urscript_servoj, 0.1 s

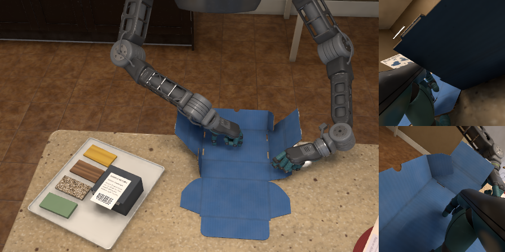R joints 46 16 -64 79 73 -62 -46, 489 62 16, -1 1 -100, -4 100 1, 51, tips 17 1 124, 15 90 125, 6 44 74, -10 40 66. L joints 33 38 -35 61 113 -63 -89, 593 249 15, 15 -41 -90, -30 85 -44, 30, tips 16 -16 107, 16 -78 107, 6 -44 74, -10 -40 66. Torso joints 484. Base. Camera 1453 26 1150, -67 -7 -74, -8 100 -2
servoj([0.7970, 0.2743, -1.1205, 1.3713, 1.2691, -1.0892, -0.7984]) # right
rq_move(119) # right
set_thumb([0.017, 0.001, 0.124]) # right
set_index([0.015, 0.090, 0.125]) # right
set_middle([0.006, 0.044, 0.074]) # right
set_ring([-0.010, 0.040, 0.066]) # right
servoj([0.5714, 0.6604, -0.6094, 1.0626, 1.9797, -1.0944, -1.5527]) # left
rq_move(176) # left
set_thumb([0.016, -0.016, 0.107]) # left
set_index([0.016, -0.078, 0.107]) # left
set_middle([0.006, -0.044, 0.074]) # left
set_ring([-0.010, -0.040, 0.066]) # left
set_torso([0.484])
set_base([0.000, 0.000, 0.0000])

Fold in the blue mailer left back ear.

servoj([0.7832, 0.2746, -1.1260, 1.3570, 1.2623, -1.0734, -0.8137]) # right
rq_move(125) # right
set_thumb([0.015, 0.003, 0.124]) # right
set_middle([0.006, 0.043, 0.074]) # right
set_ring([-0.010, 0.040, 0.065]) # right
servoj([0.6286, 0.6924, -0.6763, 1.1588, 1.8896, -1.1022, -1.4195]) # left
rq_move(177) # left
set_index([0.016, -0.077, 0.107]) # left
set_middle([0.006, -0.044, 0.075]) # left
set_base([0.000, 0.000, 0.0004])
